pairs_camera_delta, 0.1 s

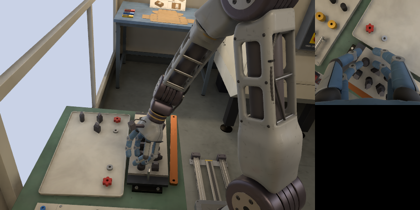R -68 172 829, -41 86 32, -57 -51 64, 24, tips 18 -20 147, 18 20 147, -18 20 146, -18 -20 146. Base. Camera 1518, 10 -82 -56

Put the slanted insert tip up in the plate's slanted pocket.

position x=-23 y=-30 z=+12 rotation rx=-0.2 ry=-5.4 rz=-2.8 grip=+2 thumb thumb_x=+0 thumb_y=-1 thumb_z=+0 index index_x=+0 index_y=+2 index_z=+0 middle middle_x=+0 middle_y=+1 middle_z=+0 ring ring_x=+0 ring_y=-1 ring_z=+0
